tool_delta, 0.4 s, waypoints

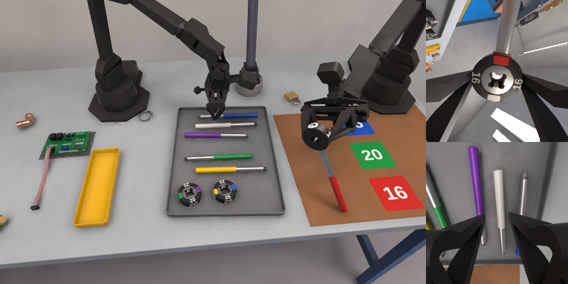R -3 575 629, 0 100 -1, -2 1 100, 33. L 221 453 419, -61 2 -79, 69 -47 -55, 59. Camera 647, -2 75 67, 100 2 0

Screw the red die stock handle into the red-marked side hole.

R499499500500500500501 L500479499499500510490
